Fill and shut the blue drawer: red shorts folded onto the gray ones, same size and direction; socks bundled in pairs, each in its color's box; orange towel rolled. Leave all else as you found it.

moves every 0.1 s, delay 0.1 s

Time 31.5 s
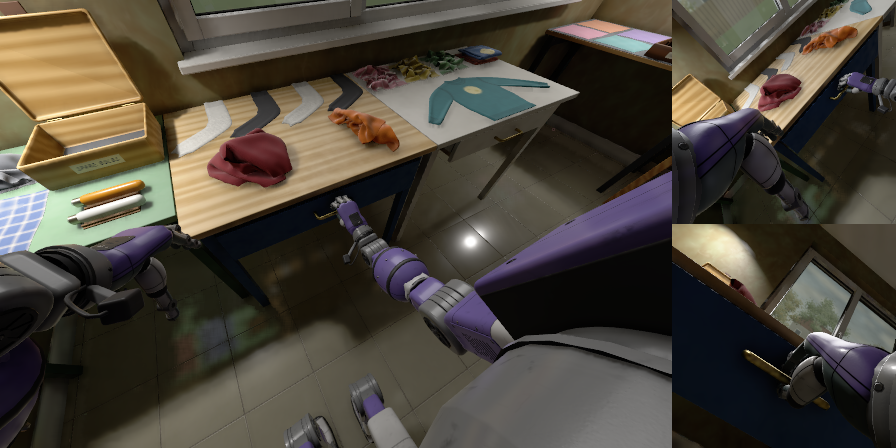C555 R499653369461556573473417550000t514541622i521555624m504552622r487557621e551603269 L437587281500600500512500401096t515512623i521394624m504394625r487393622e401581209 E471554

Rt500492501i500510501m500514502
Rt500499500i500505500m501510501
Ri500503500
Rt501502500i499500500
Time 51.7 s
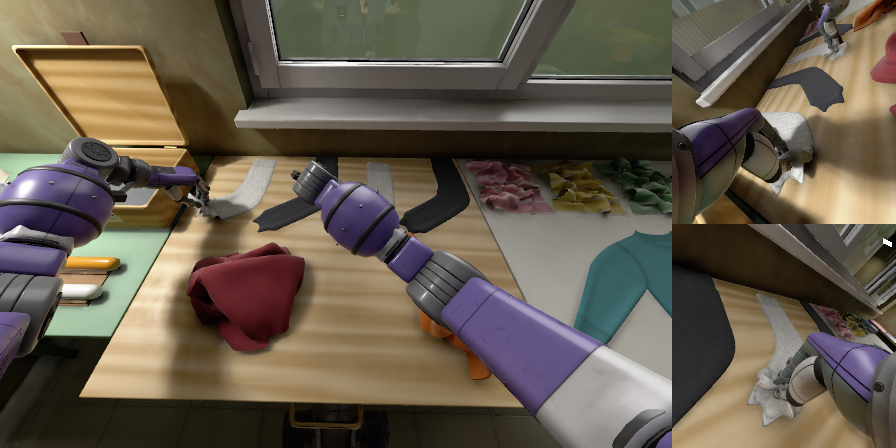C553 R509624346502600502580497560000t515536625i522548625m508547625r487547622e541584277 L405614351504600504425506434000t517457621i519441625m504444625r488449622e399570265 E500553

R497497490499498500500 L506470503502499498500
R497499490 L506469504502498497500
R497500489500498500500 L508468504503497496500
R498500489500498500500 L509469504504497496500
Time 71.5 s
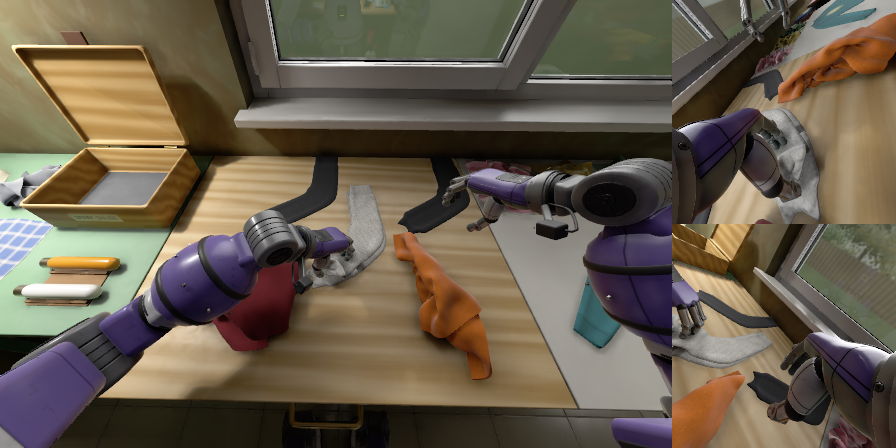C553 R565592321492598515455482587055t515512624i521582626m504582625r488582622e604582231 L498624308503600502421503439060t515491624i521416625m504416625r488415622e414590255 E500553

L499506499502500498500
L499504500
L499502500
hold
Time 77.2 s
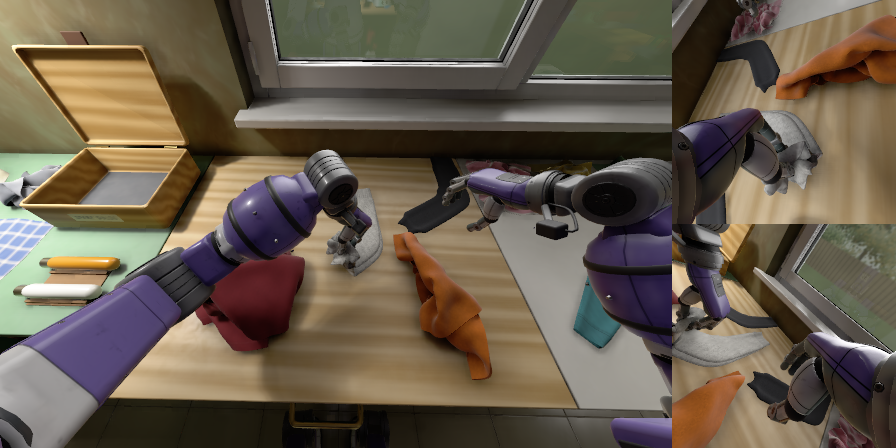C553 R565592321492598515455482587055t515512624i521582626m504582625r488582622e604582231 L505616315472593477428464440002t514466625i521449626m504450625r488453622e438582278 E500553

L509502508494499507500e516480519
L510503509493498508500e518479518
L510504508493498507500e521480516
L509504509494498507500e523484511
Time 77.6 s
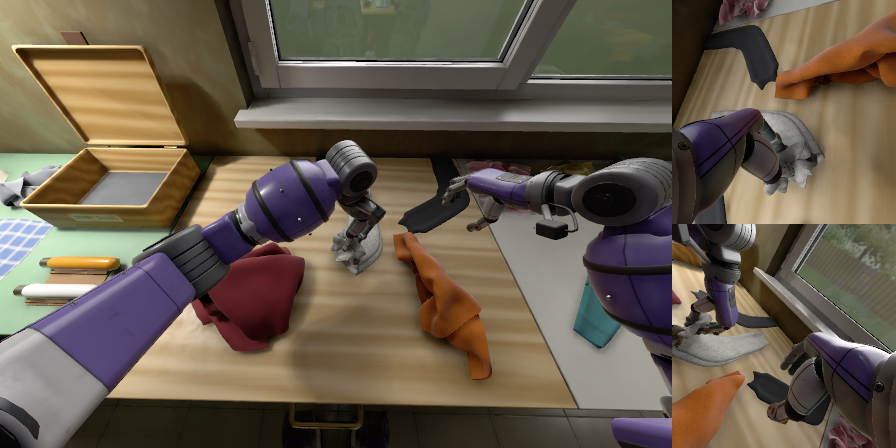C553 R565592321492598515455483588055t515512624i521582626m504582625r488582622e604582231 L509617317463588468434452443002t514466625i521450626m504450625r488453622e445575285 E500553

L510505510494498507500e527487508
L510508508494497507500
L510509508494497507500t504465484
L508508507495498505500m501509495e525486505
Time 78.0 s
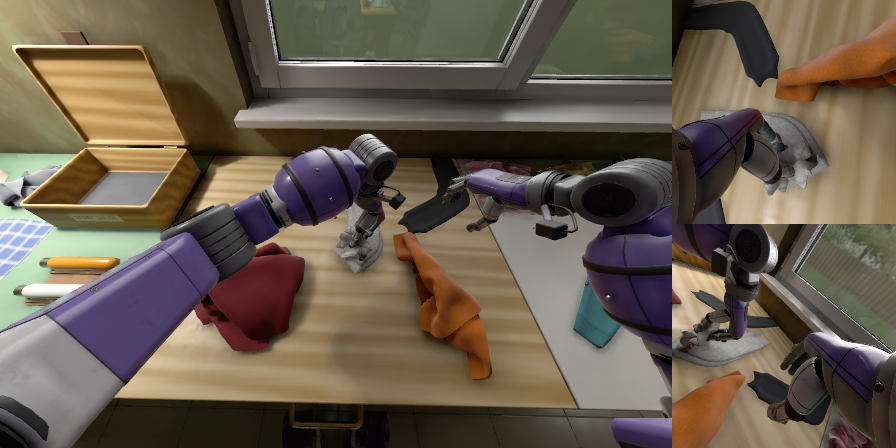C553 R565592321492598515455483588055t515512624i521582626m504582625r488582622e604582231 L513619321456579459442439446002t515466625i521450626m504450625r488453622e457569289 E500553

L506507505497498504500e517487504
L502503503
hold
hold
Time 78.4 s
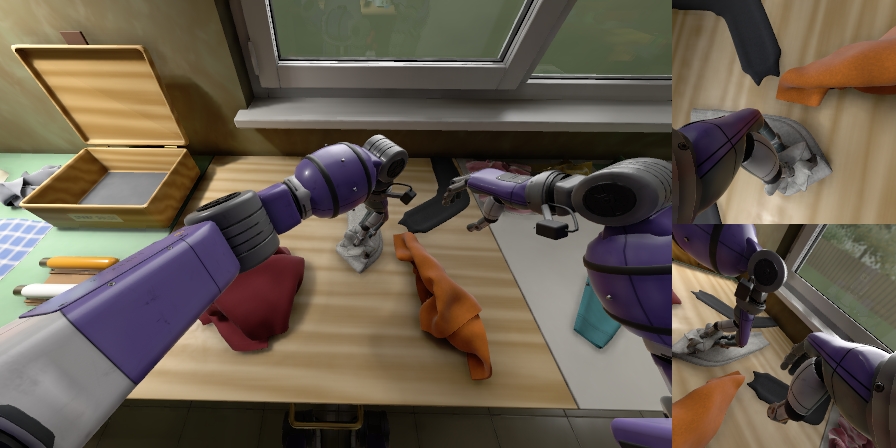C553 R565592321492598515455483588055t515512624i521582626m504582625r488582622e604582231 L515621323452574453447433448002t514467625i521450626m505450625r488453622e465564290 E500553

hold
hold
L500499500t504468487i498517492m499507496r500498500
L500497500t502484494i500500499m499496499r499490501e499495502
L500497500t501503499i500487500m499486501r500485500e499493503
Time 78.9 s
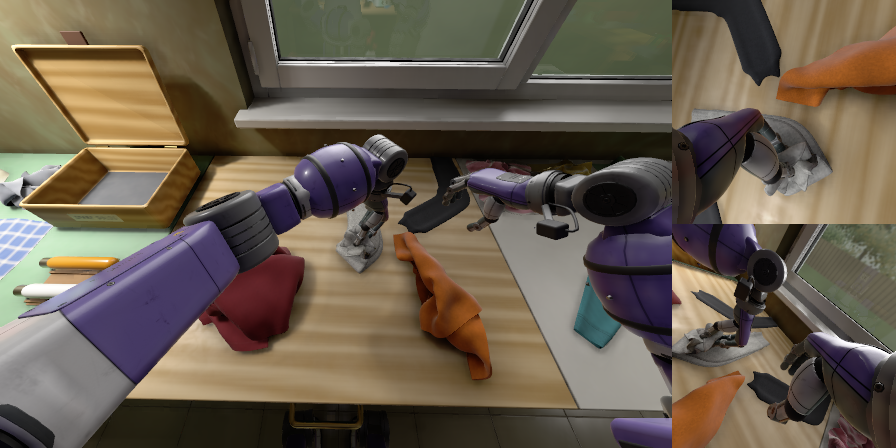C553 R565592321492598515455482587055t515512624i521582626m504582625r488582622e604582231 L515621323452574453447433448002t514467625i521450626m505450625r488452622e465564290 E500553

L500497500t500510500i499483501m500482501r500484500e499494503
L500497500t500513500i499483499m500485500r501491499e498495503
L500497500i500491499m500493500r500492499e498495503
L500498500t500502500i500498499
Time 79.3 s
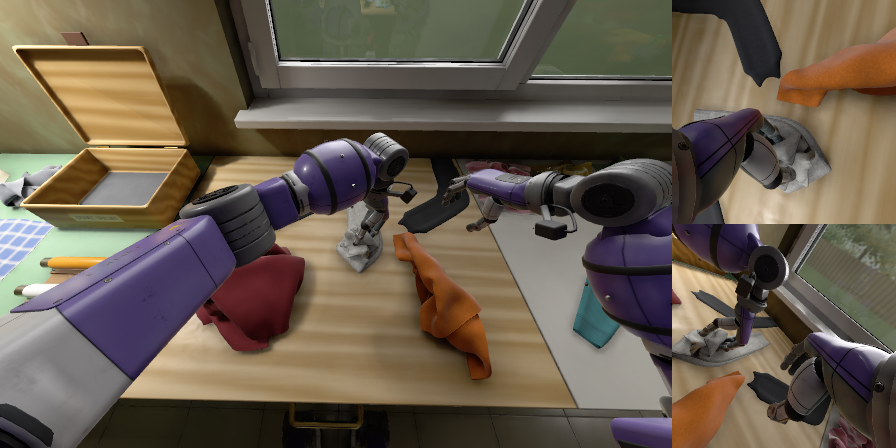C553 R565593321492598515455483587055t515512624i521582626m504582625r488582622e604583231 L515620323452575454447433448026t515474624i521432626m504432625r488435622e464562291 E500553

Lm500501500
hold
Li500501500
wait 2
L503492504501500499500t500503500i500497500m500496500r500497500e501492504
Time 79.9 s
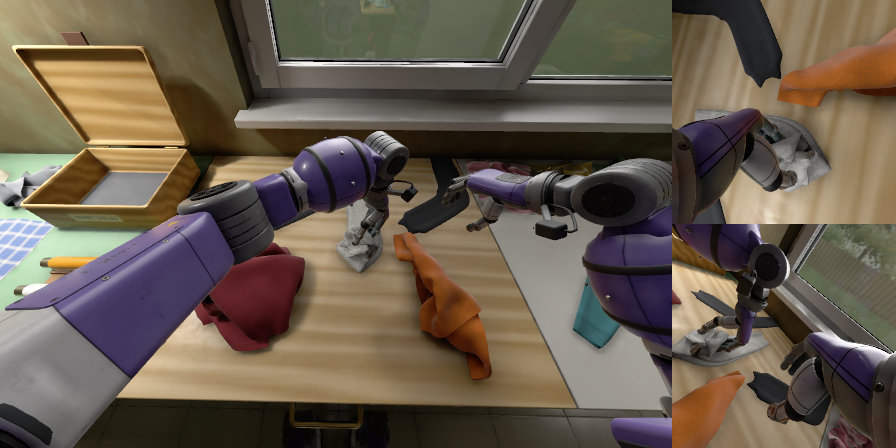C553 R565593321492598515455482587055t515512624i521582626m504582625r488582622e604582231 L515620323452574453447433448030t515476624i521431625m504431625r488430621e464561292 E500553

L507484507502500498500t500509500i500491500m500491500r500491500e500485507
L508479508503500496500t500510500i500491500m500491500r500491500e497482508
L506477507504500495500e491483507
L503478504506498494500t500503500e483488506
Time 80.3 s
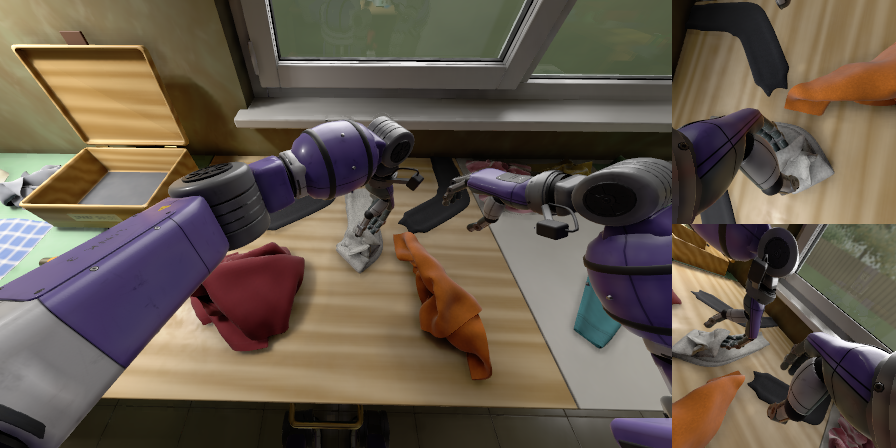C553 R565592321492598516455482587055t515512624i521582626m504582625r488582622e604582231 L518612326455578456444438445047t515484624i521422625m504422625r487421621e463556294 E500553

L500482500508497493500
L498482498509497492500
L498483498508497492500
L498485498508497492500
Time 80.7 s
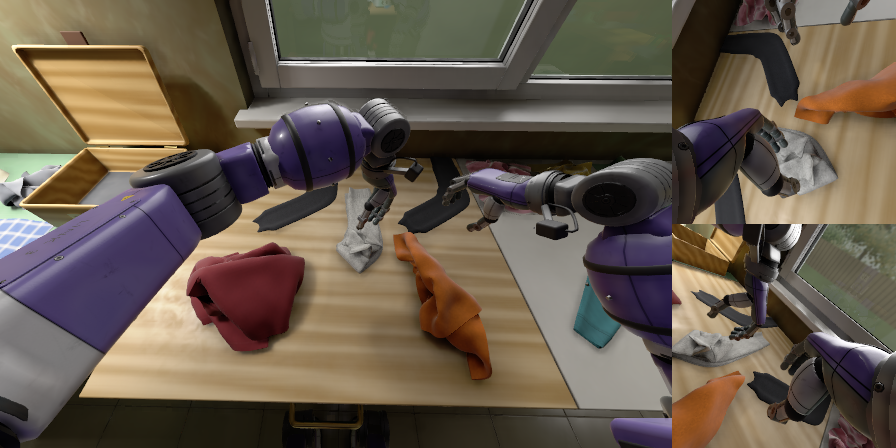C553 R565592321492598515455482587055t515512624i521582626m504582625r488582622e604582231 L518604326466587465440451436050t515486624i521421625m504421625r487421621e454553296 E500553

L498486498508497493500
L497489497508497493500
L497491497508497492500
L497495497506498494500
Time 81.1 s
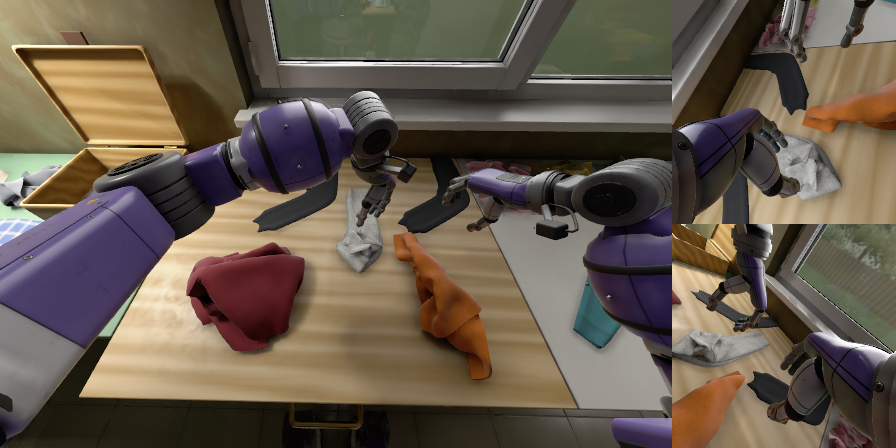C553 R565592321492598515455482587055t515512624i521582626m504582625r488582622e604582231 L518599325478594475439467428050t515486624i521421625m504421625r487421621e444553296 E500553

L497497498504498496500
L499499499502499498500e495506497
hold
hold
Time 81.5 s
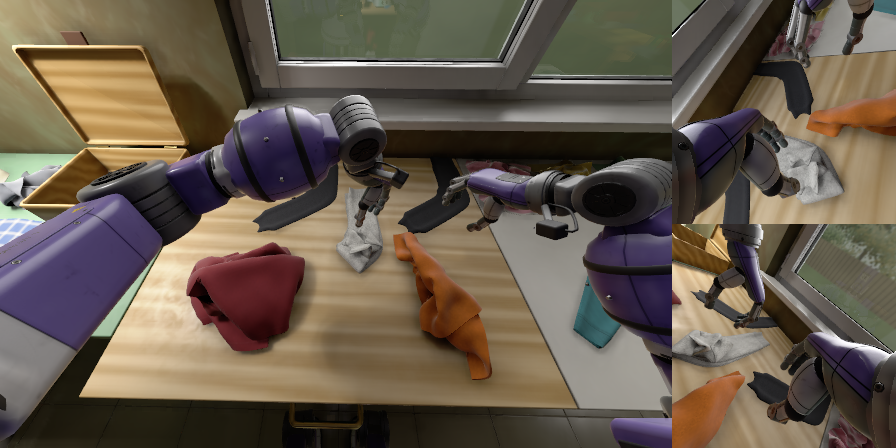C553 R565592321492598515455482587055t515512624i521582626m504582625r488582622e604582231 L517598325484597480438474426050t515486624i521421625m504421625r487421621e439556294 E500553

hold
L498501495503498498500t500504500i500496500m500496500r500496500
L496502490506496497500
L495506485508494495500
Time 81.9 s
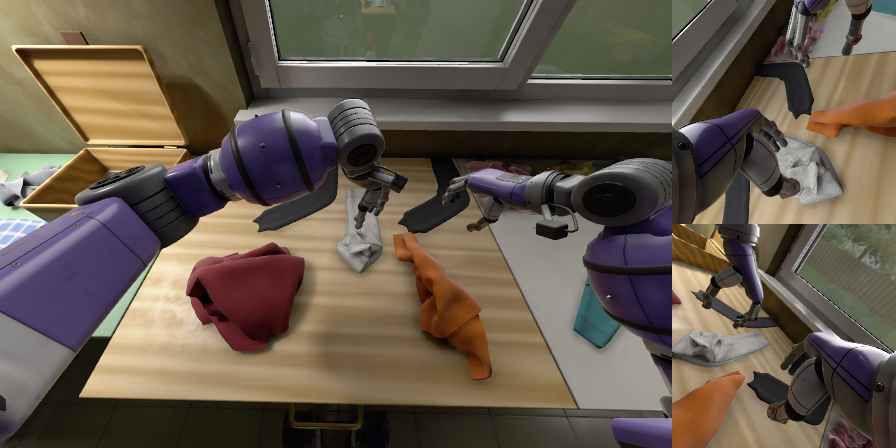C553 R565592321492598515455482587055t515512624i521582626m504582625r488582622e604582231 L517598324486597483440478424054t515488624i521419625m504419625r487418621e437557294 E500553

L495509484509492494500
L495514484510492493500i500499500
L496517486511492493500
L497520489511492494500
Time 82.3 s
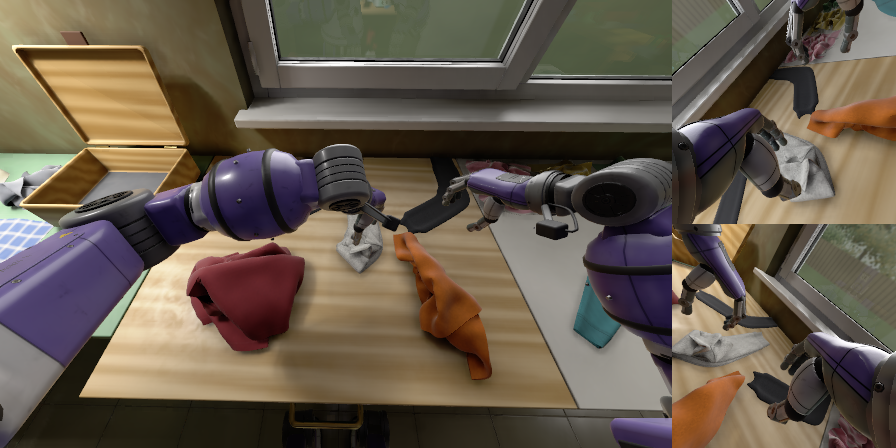C553 R565592321492598515455482587055t515512624i521582626m504582625r488582622e604582231 L515603318496600496447495415058t515490624i521417625m504417625r487417621e430563289 E500553

L497523491510492494500
L498526494508492495500
L499526497507493496500e498518486
L500525498504494498500e501514490
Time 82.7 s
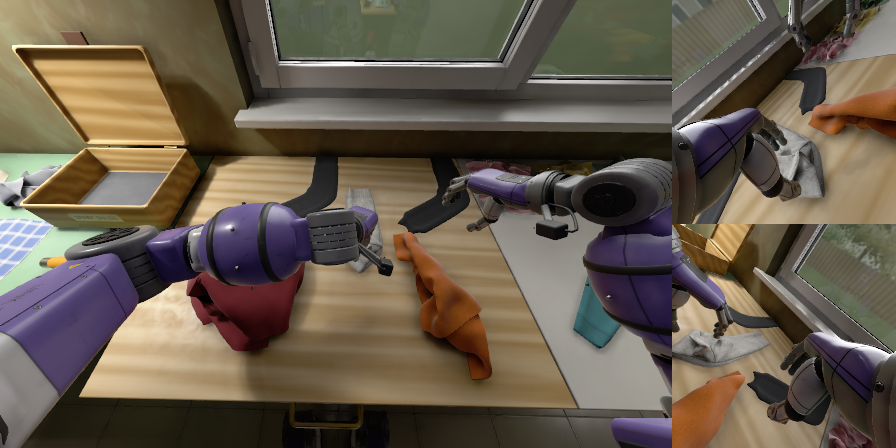C553 R565592321492598515455482587055t515512624i521582626m504582625r488582622e604582231 L514613315504599510458511410058t515490624i521417625m504417625r487417621e426573282 E500553

L500522499501495499500e503511493
L500512500
hold
hold
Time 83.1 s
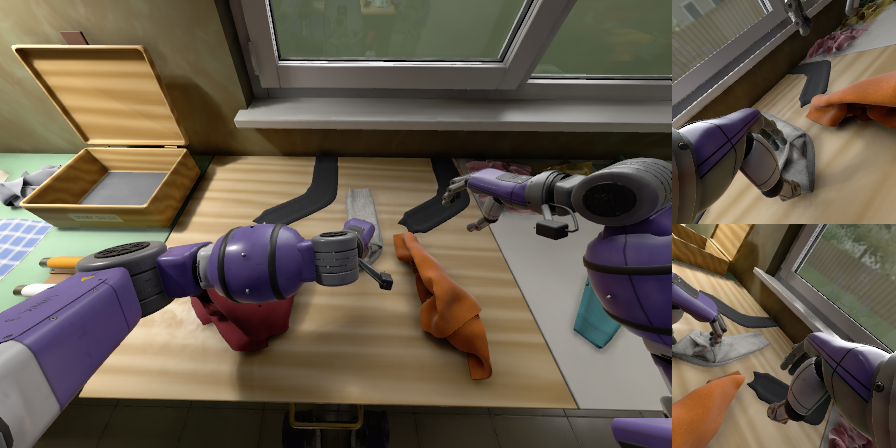C553 R565592321492598515455482587055t515512624i521582626m504582625r488582622e604582231 L514620315505599513464514408058t515490624i521417625m504417625r487417621e427577279 E500553

L500500500
L500501500
L500505500
L500509500
L500511500
L500511500
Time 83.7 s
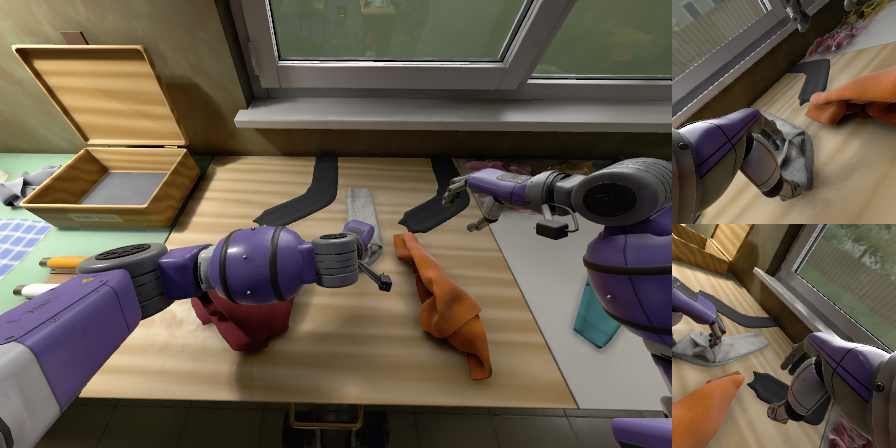C553 R565592321492598515455482587055t515512624i521582626m504582625r488582622e604582231 L514622315505599513464514408058t515490624i521417625m504417625r487417621e427578278 E500553

L500507500
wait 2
Lt501500500m501500500
Lt501496500i500504500m501503500r500503500
Lt501495500i500505500m500505500r500505500
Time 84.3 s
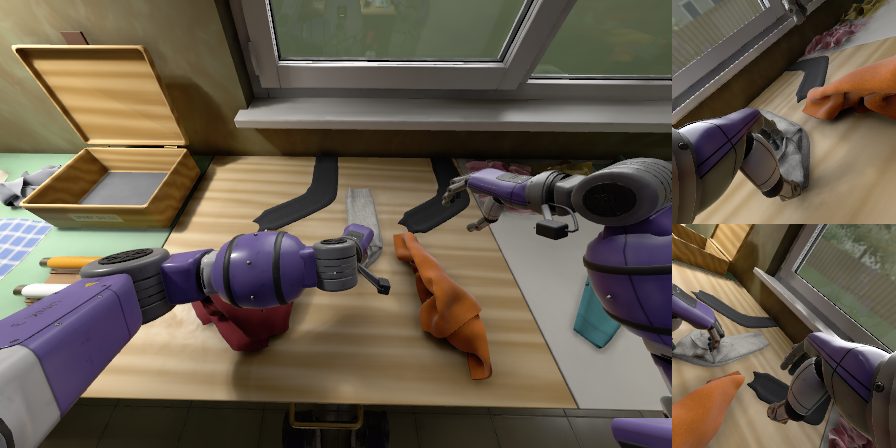C553 R565592321492598515455482587055t515512624i521582626m504582625r488582622e604582231 L514625315505599513464514408058t515490624i521417625m504417625r487417621e427579277 E500553

Lt500495500i500505500
Lt500496500i500505500m500505500r500505500
Lt500496500i500505500m500505500r500505500
Lt500496500i500505500m500505500r500505500
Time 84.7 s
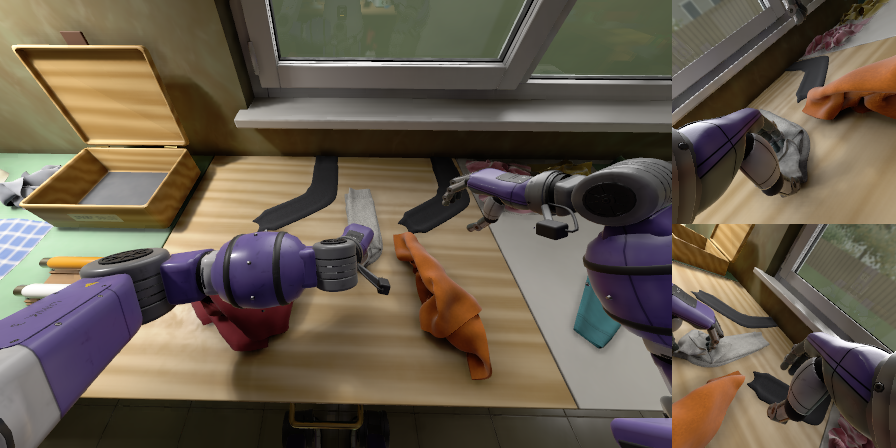C553 R565592321492598515455482587055t515512624i521582626m504582625r488582622e604582231 L514625315505599513464514408048t515485624i521422625m504422625r487423621e427579277 E500553

Lt500496500i500505500m500505500r500505500
Lt500496500i500505500m500505500r500505500
Lt500496500i500505500m500505500r500504500
Lt500496500i500505500m500505500r500504500
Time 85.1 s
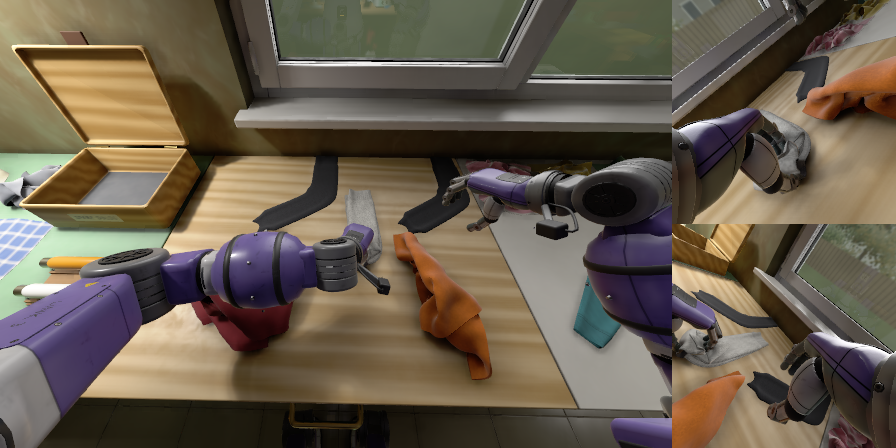C553 R565592321492598515455482587055t515512624i521582626m504582625r488582622e604582231 L514625315505599513464514408038t515480624i521427625m504427625r487429621e427579277 E500553

Lt500495500i500505500m500505500r500505500
Lt500495500i500506500m500505500
Lt499495500i500506500m500506500r500505500
Lt499495500i500507500m500506500r500505500
